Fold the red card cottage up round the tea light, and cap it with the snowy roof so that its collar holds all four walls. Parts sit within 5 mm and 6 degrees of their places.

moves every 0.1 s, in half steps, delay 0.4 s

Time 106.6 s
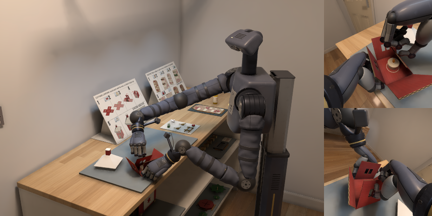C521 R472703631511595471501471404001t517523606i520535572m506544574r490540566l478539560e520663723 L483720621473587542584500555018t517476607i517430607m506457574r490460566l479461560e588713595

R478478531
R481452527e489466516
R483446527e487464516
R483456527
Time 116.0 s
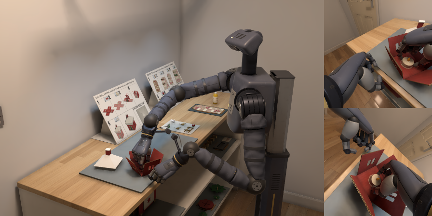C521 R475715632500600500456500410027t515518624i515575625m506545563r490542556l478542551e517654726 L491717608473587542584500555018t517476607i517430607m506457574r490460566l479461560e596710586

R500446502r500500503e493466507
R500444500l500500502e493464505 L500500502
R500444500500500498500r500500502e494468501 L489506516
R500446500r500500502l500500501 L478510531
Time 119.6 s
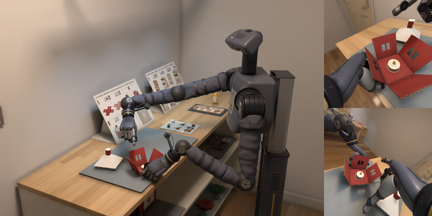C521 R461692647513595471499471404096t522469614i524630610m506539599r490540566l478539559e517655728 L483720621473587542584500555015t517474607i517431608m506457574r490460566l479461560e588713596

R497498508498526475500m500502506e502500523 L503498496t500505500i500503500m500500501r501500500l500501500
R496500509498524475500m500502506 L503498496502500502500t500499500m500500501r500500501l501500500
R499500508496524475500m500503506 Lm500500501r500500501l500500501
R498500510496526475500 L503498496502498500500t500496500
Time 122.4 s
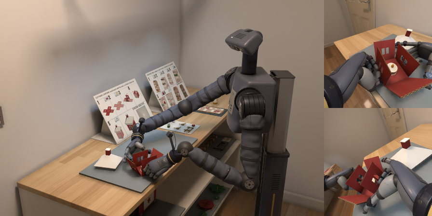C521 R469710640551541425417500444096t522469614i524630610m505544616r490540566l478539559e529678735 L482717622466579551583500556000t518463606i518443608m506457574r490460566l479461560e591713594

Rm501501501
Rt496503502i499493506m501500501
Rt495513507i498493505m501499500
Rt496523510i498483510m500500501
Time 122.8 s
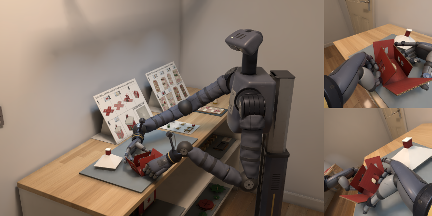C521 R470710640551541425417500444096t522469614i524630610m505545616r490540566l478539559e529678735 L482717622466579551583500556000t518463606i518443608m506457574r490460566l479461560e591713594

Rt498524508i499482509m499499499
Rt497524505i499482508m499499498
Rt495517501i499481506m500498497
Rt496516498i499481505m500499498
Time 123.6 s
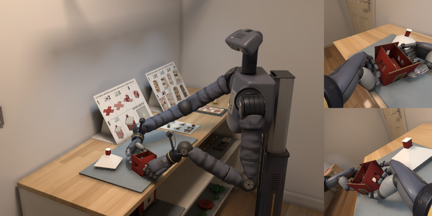C521 R470710640551541424417500444059t514500625i522604624m505543614r490540566l478539559e529678735 L482717622466579551583500556000t518463606i518443608m506457574r490460566l479461560e591713594

Rt506503500m500504504
Rt507503501m501507506
Rt506504502m500499496
Rt503507503
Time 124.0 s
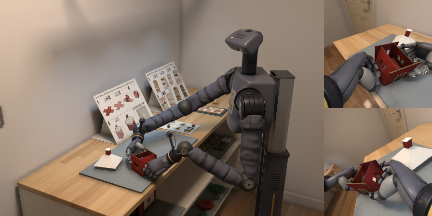C521 R470710640551541425417500444056t515501623i522603624m505542614r490540566l478539559e529678735 L481717622466579551583500556000t518463606i518443608m506457574r490460566l479461560e591713594

Rt499513503i499486501m500496494
Rt496519503i499485501m500496494
Rt493524502i499484501m500497496
Rt493527501
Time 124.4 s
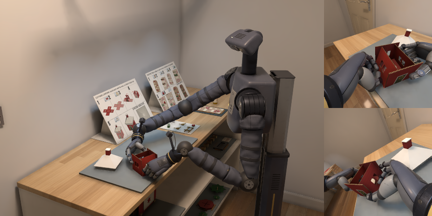C521 R470710640551541424417500444060t520495624i521596626m505543614r490540566l478539559e529678735 L482717622466579551583500556000t518463606i519443607m506457574r490460566l479461560e591713594

hold
hold
hold
hold
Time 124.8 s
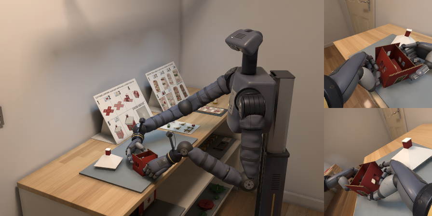C521 R470710640551541424417500444057t515496625i521597625m505538607r490540566l478539559e529678735 L482717622466579551583500556000t518463606i518443608m506457574r490460566l479461560e591713594

L508496487
L519488475i500500501
L524474468
L525462464i500501500
L522452469i500500499
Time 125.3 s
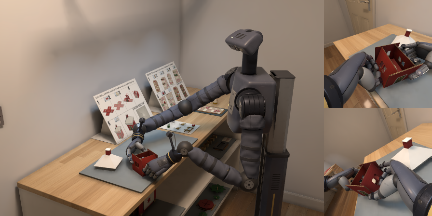C521 R470710640552541425417501444056t514497625i521598625m505538607r490540566l478539559e529678735 L482716621466579551583500556000t518463606i518443608m506457574r490460566l479461560e591712594

L517450475
L509468485
hold
hold
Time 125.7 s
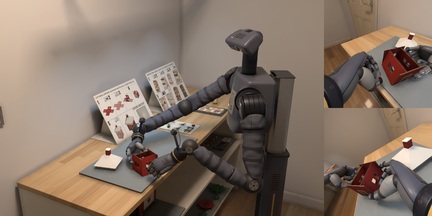C521 R470710640552541425417501444056t514498625i521598625m505538607r490540566l478539559e529678735 L488708614466579551583500556000t518463606i518443608m506457574r490460566l479461560e593711588

L500500500
Li500500501
Lt500504505i499496506m500500504
Lt500516514i497481515m499496521
Lt500532518i502464517m498473543
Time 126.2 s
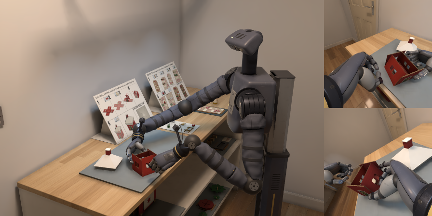C521 R470710640552541425417501444056t514498625i521598625m505538607r490540566l478539559e529678735 L489704612466579551583500556000t518463606i518443608m506457574r490460566l479461560e593710586

Lt498541512i504462511m497452546
Lt499531504i505471501m501443529
Lt498518498i505486498m502463508
Lt499507498m502480500
Lt499504499
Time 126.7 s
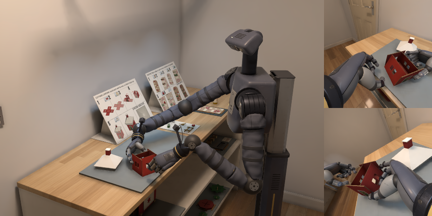C521 R470710640552541425417501444056t514498625i521598625m505538607r490540566l478539559e529678735 L489704612466579551583500556056t517493625i519408627m504435617r490460566l479461560e593710586

hold
hold
L478472508500508502500t500496501i500504501m500504499
L454446516498516502500t500488501i500512501m500512499
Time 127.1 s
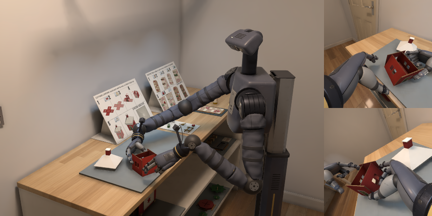C521 R470710640552541425417501444056t514498625i521598625m505538607r490540566l478539559e529678735 L489704612466579551583500556096t515512623i524394624m506395626r490460566l479461560e593710586

L435442523494524501500t500487502i500512501
L424450529493530503500t500488501i500511500m500513500
L417464532493532503500i500509499m501506500
L415476533491532503500i500504500m500505501
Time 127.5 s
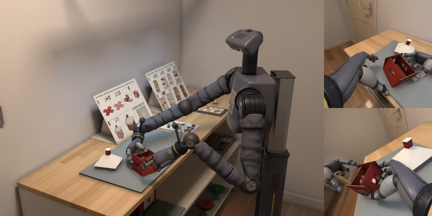C521 R470710640552541425417501444056t513498625i521599625m505538607r490540566l478539559e529678735 L484698614468579552586501551095t515509624i524400626m506399625r490460566l479461560e584709584

L415482533491532503500t500498498i500504500m500505500
L415486533493532503500t500501500i500504500m500503500
L415488533493532503500t500484500i500512500m500510499r500500498l500500498
L415488533493532503500t500498500i500501500m500501500r500500499l499500500
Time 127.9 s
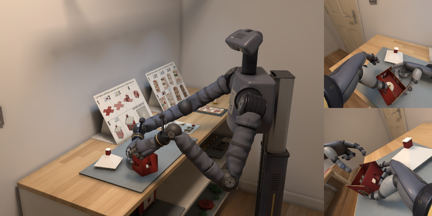C521 R470710640552541425417501444056t513498625i521599625m505538607r490540566l478539559e529678735 L469690621478582554595505531070t515496626i523412625m506410625r490460566l479461560e566704582

L414486535493532503500t500484499i500506500m500507499r500500498l500500499
L416484536493532505500t500504499i500494500m500496500r500500501l500500501
L425484531495528505500
L438490525495522503500m500496501
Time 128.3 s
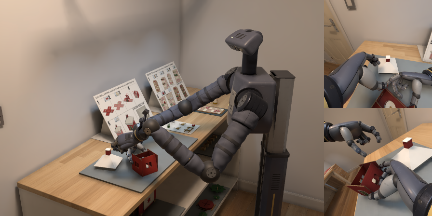C521 R470710640552541425417501444056t513498625i521599625m505538607r490540566l478539559e529678735 L449687629492585552600507503053t515488625i524421626m506418625r490460565l479461559e542691584

L458512517496514501500
L476534510498508502500
L489530504500504502500
hold
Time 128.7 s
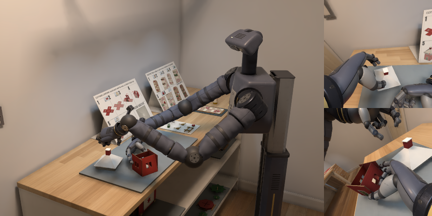C521 R470710640552541425417501444056t513498625i521599625m505538607r490540566l478539559e529678735 L433683635502587549598509481060t515490624i524415626m506415625r490460566l479461560e526677591

L500502500
hold
L500504502t500494500i500504500m500504500
L500520510t500486500i500512500m500512500
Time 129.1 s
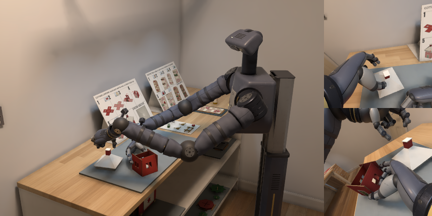C521 R470710640552541425417501444056t513498625i521599625m505538607r490540566l478539559e529678735 L429688637504588548597509477062t515491624i524415626m506415625r490460566l479461560e525675594

L501536518498500500500m500512500
L500540520t500489500i500512500m500512500
L500536520t500491500i500513500m500512500
L503532519t500491500i500513500m500512500
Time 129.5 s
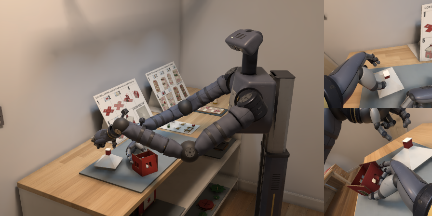C521 R470710640552541425417501444056t513498625i521599625m505538607r490540566l478539559e529678735 L430690638503588548597509477052t515486624i524419626m506419626r490460566l479461560e525676594

L501528514t500491500i500513500m500512500
L501518508t500490500i500507500m500506500
Lt500500499i500502499m500501499
L500504502t500493498i499504498m500502498r500500499l500500499
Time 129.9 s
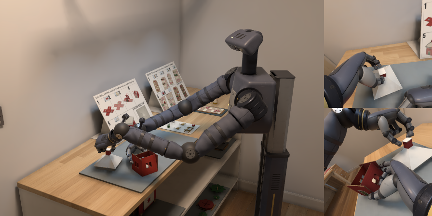C521 R470710640552541425417501444056t513498625i521599625m505538607r490540566l478539559e529678735 L430697642503588548597509477026t515475624i524433626m506433626r490460566l479461560e526678596

Lt501487496i498507497m500506497r500500497l501500497
Lt501483495i498509497m500508497
Lr500500497
Lt501483495i499510497m499508497r500500497l501500497
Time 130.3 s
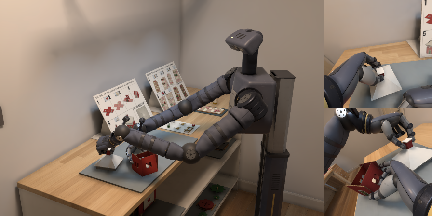C521 R470710640552541425417501444056t513498625i521599625m505538607r490540566l478539559e529678735 L430700643503588548597509477017t515471625i524439626m506439626r490460566l479461560e527680598

hold
Lr500500497
Lr500500497l500500498
hold
hold
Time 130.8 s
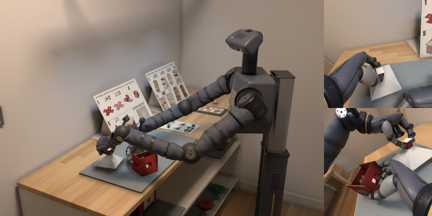C521 R470710640552541425417501444056t513498625i521599625m505538607r490540566l478539559e529678735 L430700643503588547597509477015t515470624i524440626m506440625r490460562l479461556e527680598

Lr499499498l500499498
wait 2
L492474497
L485446491500498500500r500498499l500499499
L485420491500494502500
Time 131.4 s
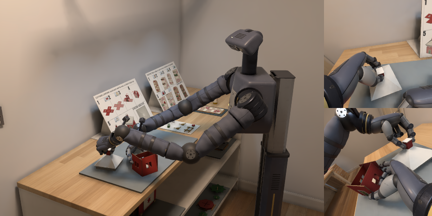C521 R470710640552541425417501444056t513498625i521599625m505538607r490540566l478539559e529678735 L430700643503588547597509477015t515470624i524440626m506440625r490460557l479460552e527680598

L493408493500490502500
L501402494500488502500
L514408492497484504500t502482494r500499500l500499500
L545436490497476504500
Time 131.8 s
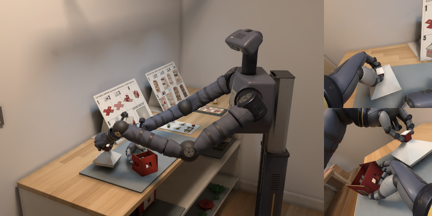C521 R470710640552541425417501444056t513498625i521599625m505538607r490540566l478539559e529678735 L428693642503588547597509478015t515470624i524440626m506440625r490459556l479459551e525677598

L577468488499470506500
L594490485499468506500
L598498485499468506500
L598504487499466504500
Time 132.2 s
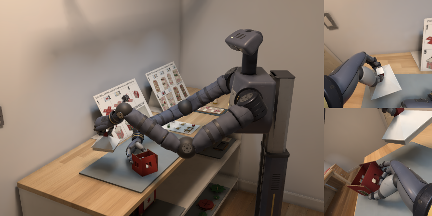C521 R470710640552540425417501444056t513498625i521599625m505538607r490540566l478539559e529678735 L432671640493589546599512492015t515470624i524440626m506440625r490457556l478458551e524674594

L594508488499466504500
L585510491497468504500
L578512494497468504500
L570514496497466506500
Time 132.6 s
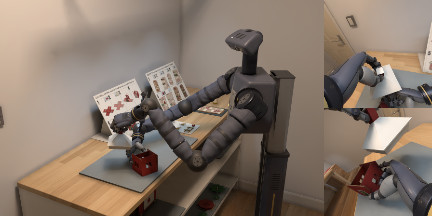C521 R470710640552541425417501444056t513498625i521599625m505538607r490540566l478539559e529678735 L450669637478588542597517515015t515470624i524440626m506440625r490457556l478458551e533684589

L564516497497468506500
L557516498497470504500
L549514499498474502500t503483495
L528508501500484502500
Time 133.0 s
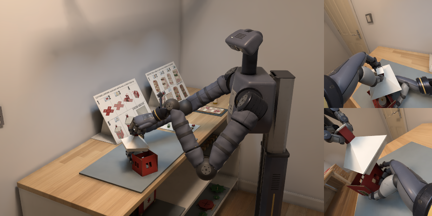C521 R470710640552541425417501444056t513498625i521599625m505538607r490540566l478539559e529678735 L468671634464587534589521539015t515470624i524440626m506440625r490457556l478458551e543693588

L508504501
L500504500498500498500
hold
L498502500
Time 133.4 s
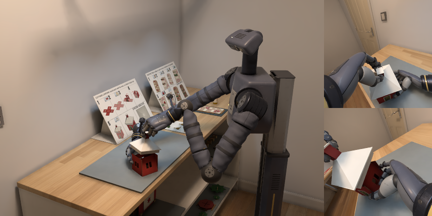C521 R470710640552541425417501444056t513498625i521599625m505538607r490540566l478539559e529678735 L479673634454585524578526558015t515470624i524440626m506440625r490457556l478458551e550699591

L498508500500498498500
L498518498498496498500e505502493
L498522498498498498500
L498518498
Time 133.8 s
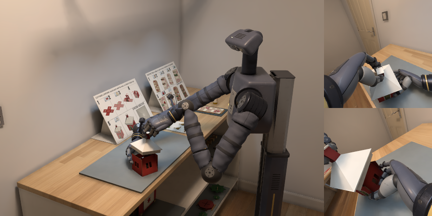C521 R470710640552541425417501444056t513498625i521599625m505538607r490540566l478539559e529678735 L479674634455586524578525558015t516470624i524440626m506440625r490457556l478458551e550699591

L496510497
L495506495
L493502495
L493500495
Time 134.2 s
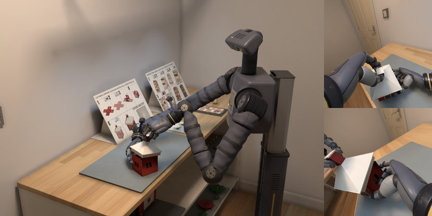C521 R470710640552541425417501444056t513498625i521599625m505538607r490540566l478539559e529678735 L479678633456587522577524559015t516470624i524440626m506440625r490457556l478458551e552700590

L491500494505500497500
L491504494508500491500
L491504492508500487500
L489506492508500487500
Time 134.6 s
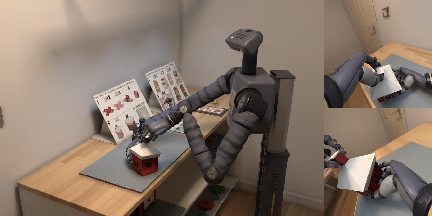C521 R470710640552541425417501444056t513498625i521599625m505538607r490540566l478539559e529678735 L478679632456587522577524559015t516470624i524440626m506440625r490457556l478458551e552700589

L491506494508500489500
L495506495506500491500
L498508498503500494500
L500506500
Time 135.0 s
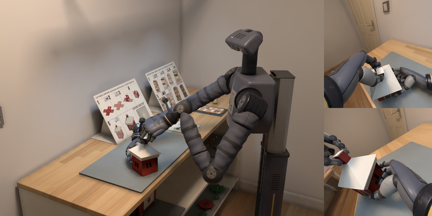C521 R470710640552541425417501444056t513498625i521599625m505538607r490540566l478539559e529678735 L476680631463589528579514560015t516470624i524440626m506440625r490457556l478458551e551700591

L502504502
hold
L500500500
hold
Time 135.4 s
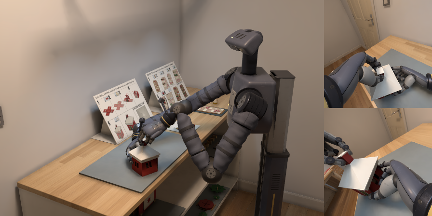C521 R470710640552541425417501444056t513498625i521599625m505538607r490540566l478539559e529678735 L475681630467589531579509560015t516470624i524440626m506440625r490457556l478458551e550700591

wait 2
Rt507485497i500504500m501492489
Rt511486497m501490487
Rt515489497m500492488
Rt505491496i500507498m500497491
Rt495499500i500507498m500500493
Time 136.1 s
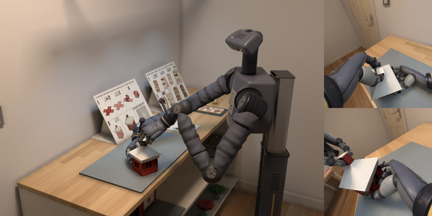C521 R470710640552541425417501444056t514497625i521599625m505537605r490540566l478539559e529678735 L476682630467589531579509560015t516470624i524440626m506440625r490457556l478458551e551700591

Rt491501501m500500494
Rt493504502m500501494
Rt497502501i500499500m500501494
Rm500502495
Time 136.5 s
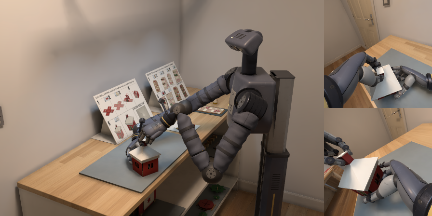C521 R470710640551541425417500444071t524483621i521607624m506529590r490540566l478539559e529678735 L476682630467589531579509560015t516470624i524440626m506440625r490457556l478458551e550700591

Rm500502495
Ri500503499m500502495
Ri501506498m500502495
Rm500502495
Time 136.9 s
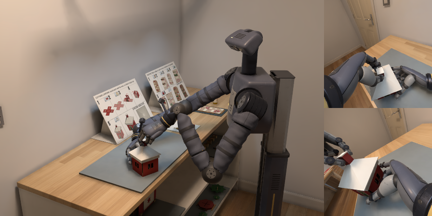C521 R470710640551541425417500444068t517486623i521607624m506530583r490540566l478539559e529678735 L475682630467589531579509560015t516470624i524440626m506440625r490457556l478458551e550700591

R495498507i500502499m500503495 L502500500502498500500
R489496516504500503500 L504500501
R481496527507500505500i500499500 L504502503
R478494533509500508500 L502504502
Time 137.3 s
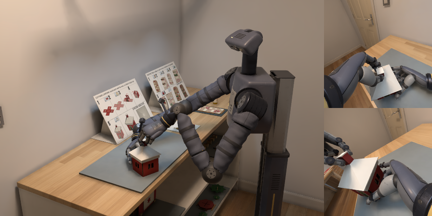C521 R470710640551541425417500444070t517486622i522609623m506533576r490540566l478539559e529678735 L476682630467589531579509560015t516470624i524440626m506440625r490457556l478458551e550700591

R476492534511500508500i500502499 L500504500
R478492531511500508500 L500504500
R487494518
hold
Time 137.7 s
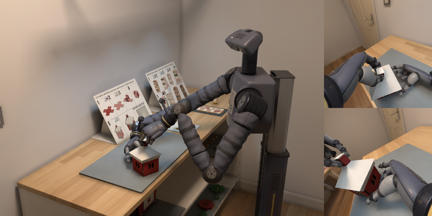C521 R467710644550545426417500444070t517486622i521606624m506535573r490540566l478539559e528677736 L476682631466589531579508561015t516470624i524440626m506440625r490457556l478458551e551700592

hold
hold
hold
L500498500
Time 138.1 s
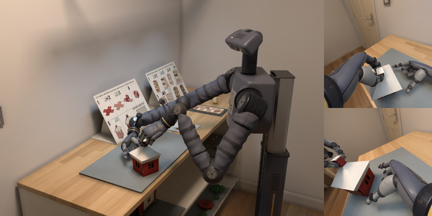C521 R463709649548551429417500444069t517486622i521605625m506535573r490540566l478539559e526673738 L476683631466589531579508561015t516470624i524440626m506440625r490457556l478458551e551700592

L500496500
L502494498
L506496499t502482494i498510496m500507497
L504500499
L502504498
L500504500
L500504500
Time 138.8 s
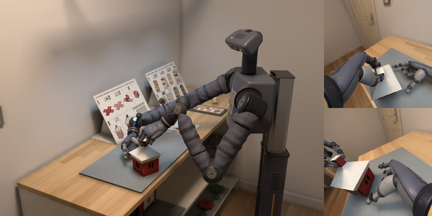C521 R463709649548551429417500444069t517486622i521605625m506535573r490540566l478539559e526673738 L476682631466589531579508561015t516470624i524440626m506440625r490457556l478458551e551700592

hold
hold
L500498500
L500494500
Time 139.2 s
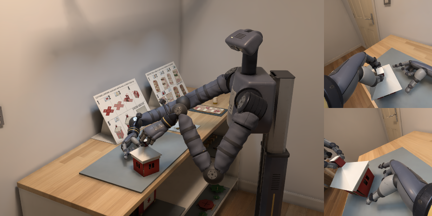C521 R463709649548551429417500444069t517486622i521605625m506535573r490540566l478539559e526673738 L477682630466589531579508561015t516470624i524440625m506440625r490457556l478458551e552701591

L502494500500498500500
L504496499498498498500
L502500498
L500502500
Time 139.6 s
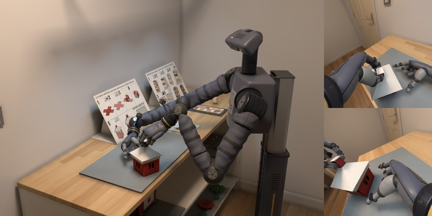C521 R463709649548551429417500444069t517486622i521605625m506535573r490540566l478539559e526673738 L477682630466589531579508561015t516470624i524440625m506440625r490457556l478458551e552701591

L500504500
L500504500
L500504500
hold
